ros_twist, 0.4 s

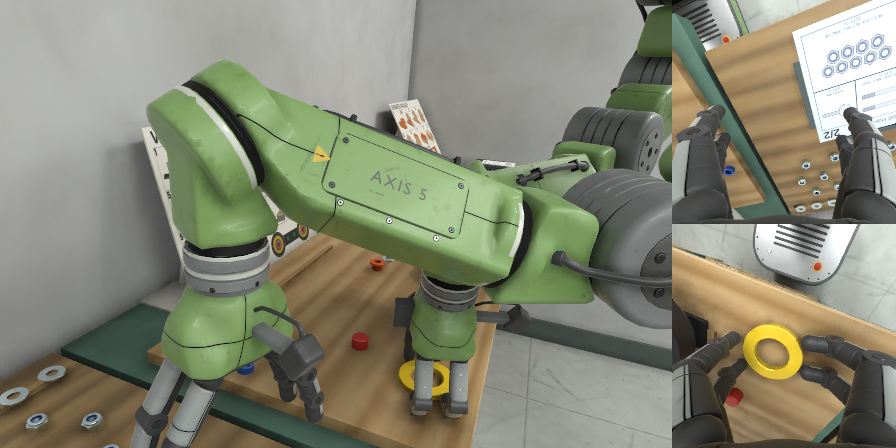R 309 137 20, 8 -21 -97, -33 92 -22, 65, tips 18 -56 146, 18 25 130, -18 25 130, -18 -54 147. L 429 365 90, 0 0 -100, 35 94 0, 126, tips 19 75 146, 18 -74 147, -18 -74 147, -18 74 147. Base. Camera 246 611 387, 36 -87 -33, -92 -39 4

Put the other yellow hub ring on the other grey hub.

right_twist: {linear: {x: 0.000, y: 0.000, z: 0.000}, angular: {x: 0.00, y: 0.00, z: 0.00}}
right_gripper: {position: 0.057}
right_thumb: {thumb_x: 0.000, thumb_y: 0.031, thumb_z: 0.005}
right_index: {index_x: 0.000, index_y: 0.000, index_z: 0.000}
right_middle: {middle_x: 0.000, middle_y: 0.000, middle_z: 0.000}
right_ring: {ring_x: 0.000, ring_y: 0.020, ring_z: 0.002}
left_twist: {linear: {x: 0.000, y: 0.000, z: 0.000}, angular: {x: 0.00, y: 0.00, z: 0.00}}
left_gripper: {position: 0.126}
left_thumb: {thumb_x: 0.000, thumb_y: 0.000, thumb_z: 0.000}
left_index: {index_x: 0.000, index_y: 0.000, index_z: 0.000}
left_middle: {middle_x: 0.000, middle_y: 0.000, middle_z: 0.000}
left_ring: {ring_x: 0.000, ring_y: 0.000, ring_z: 0.000}
cmd_vel: {linear: {x: 0.000, y: 0.000}, angular: {z: 0.000}}
